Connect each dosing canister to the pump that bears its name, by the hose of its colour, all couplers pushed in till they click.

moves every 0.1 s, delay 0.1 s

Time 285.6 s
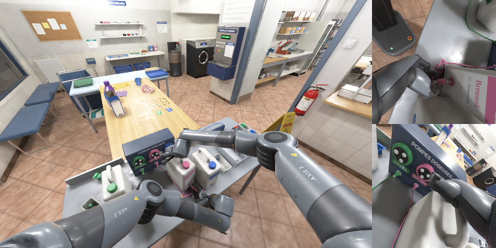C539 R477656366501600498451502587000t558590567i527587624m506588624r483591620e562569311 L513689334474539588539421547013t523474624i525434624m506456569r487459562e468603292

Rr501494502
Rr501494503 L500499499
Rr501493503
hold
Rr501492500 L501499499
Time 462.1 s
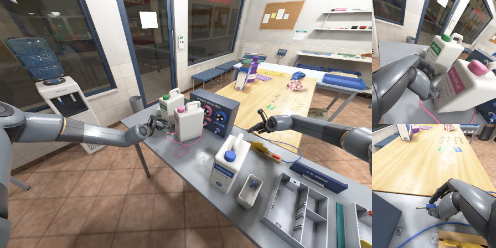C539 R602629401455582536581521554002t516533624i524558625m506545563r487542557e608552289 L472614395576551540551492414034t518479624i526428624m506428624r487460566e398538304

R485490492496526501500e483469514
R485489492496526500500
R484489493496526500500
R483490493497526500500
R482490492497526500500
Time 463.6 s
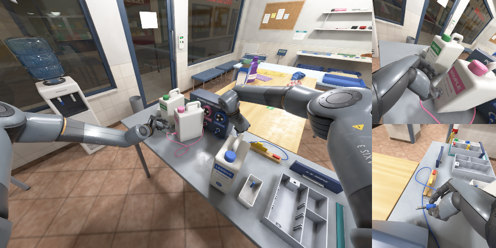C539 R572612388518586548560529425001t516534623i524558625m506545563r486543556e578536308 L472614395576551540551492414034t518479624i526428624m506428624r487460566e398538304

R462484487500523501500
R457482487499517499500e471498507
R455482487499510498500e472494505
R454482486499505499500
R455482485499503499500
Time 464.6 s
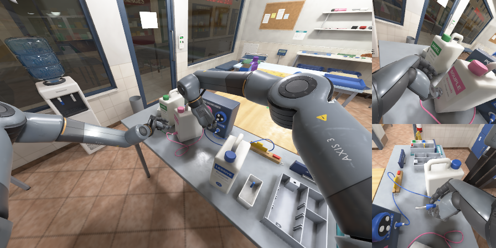C539 R524592370532586541534530411001t516534623i524558625m506545563r486543556e554529312 L472614395576551540551492414034t518479624i526428624m506428624r487460566e398538304

R464482483501498502500
R471486487501499502500
R479489491501499502500
R488494494
hold
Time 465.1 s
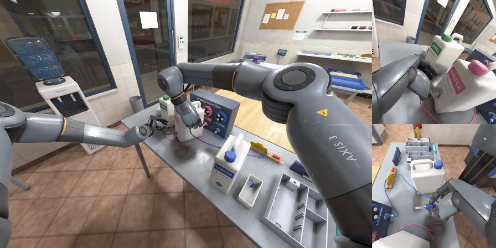C539 R510585364529585543535533412001t516534623i524558625m506545563r486543556e548526311 L472614395576551540551492414034t518479624i526428624m506428624r487460566e398538304

R500500500
hold
hold
Rt505513496
R501498499
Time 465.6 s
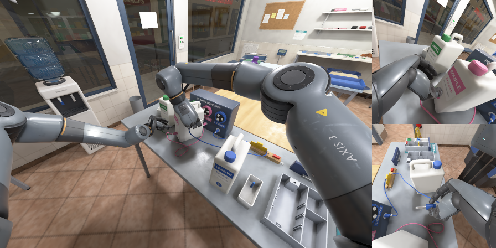C539 R509585364528586543535533412002t516533623i524558625m506545563r486543556e548526311 L472614395576551540551492414034t518479624i526428624m506428624r487460566e398538304

R507491500503498500500
R514481501506496500500
R520472501508494499500
R525465501509493499500
R528460501511492499500
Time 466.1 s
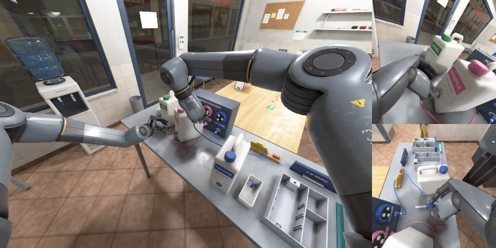C539 R516575365526581553542540419002t518533624i524558625m506545563r486543556e555519308 L472614395576551540551492414034t518479624i526428624m506428624r487460566e398538304

R530458501512492499500
R531458501512491499500e533473475
R531458502512491499500e532476473
R532457502512491499500
R531458502511492499500
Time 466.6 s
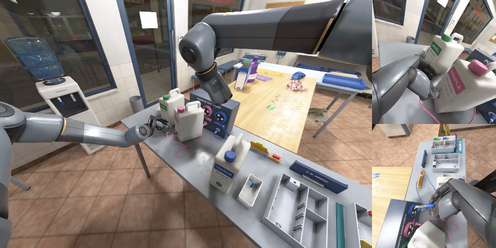C539 R532552366516565574555556438002t518533624i524558625m506545563r486543556e573504296 L472614395576551540551492414034t518479624i526428624m506428624r487460566e398538304

R530458503511492499500
R529457503511492499500
R528456503511492500500
R527455503510493500500
R525454504509493500500t502513495
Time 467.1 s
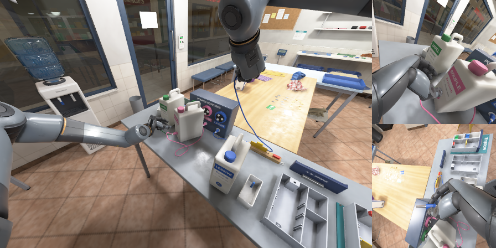C539 R550525368503546589564567463002t518533624i524558625m506545563r486543556e592499278 L472614395576551540551492414034t518479624i526428624m506428624r487460566e398538304

R523454505509493500500e514498479
R523454505509494501500e512498481
R522454505509494501500
R520457504508494501500
R518463503507495500500
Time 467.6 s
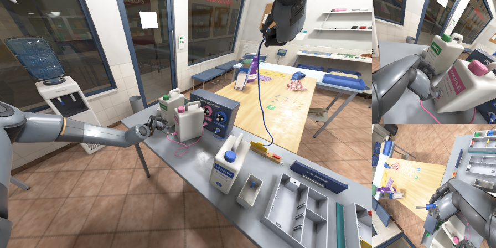C539 R561501371492533594567572481002t517533623i524558625m506545563r486543556e598499270 L472614395576551540551492414034t518479624i526428624m506428624r487460566e398538304

R514470503505496500500
R510478503504497500500
R505487502503498500500
R502495500
hold
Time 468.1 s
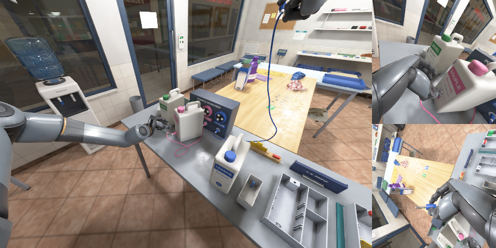C539 R566488372485525596567573491002t517533623i524558625m506545563r486543556e600499267 L472614395576551540551492414034t518479624i526428624m506428624r487460566e398538304

hold
hold
hold
hold
hold
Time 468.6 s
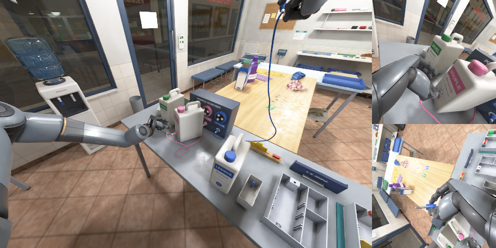C539 R566488372486525596567573491002t517533623i524558625m506545563r486543556e600499267 L472614395576551540551492414034t518479624i526428624m506428624r487460566e398538304

hold
hold
hold
hold
R494489504
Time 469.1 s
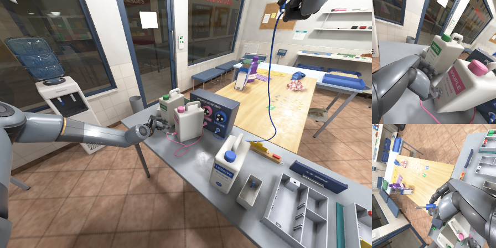C539 R566488372486525596567573491002t517533623i524558625m506545563r486543556e600499267 L472614395576551540551492414034t518479624i526428624m506428624r487460566e398538304

R488476508501500501500
R481467510
R475463512501501500500
R465467512501502500500
R456476511500502501500e453483516
